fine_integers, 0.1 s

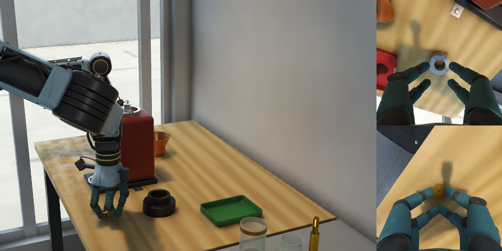R 395 -192 20, 0 0 -100, 83 57 0, 17, tips 19 -17 130, 19 17 130, -19 6 127, -19 -6 127. L 556 184 78, 0 -1 -100, -96 -28 0, 33, tips 19 25 131, 19 -24 131, -19 -24 131, -19 24 131. Base. Camera -90 -1253 642, 53 78 -33, 83 -56 1
39535,-19158,2040,-14644,-27780,-1,1723,1858,-1663,13018,1857,1680,13049,-1857,564,12695,-1857,-565,12691,55592,18399,7804,25071,-18831,19,3266,1864,2459,13133,1857,-2428,13090,-1857,-2431,13099,-1857,2446,13116,0,0,0

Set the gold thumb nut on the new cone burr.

39690,-19115,3979,-14726,-27723,-5,280,1858,-234,12462,1857,-601,12056,-1857,-469,12139,-1857,485,12118,55590,18409,7805,25073,-18833,18,3288,1863,2473,13136,1857,-2383,13124,-1857,-2439,13093,-1857,2511,13124,-4,8,5
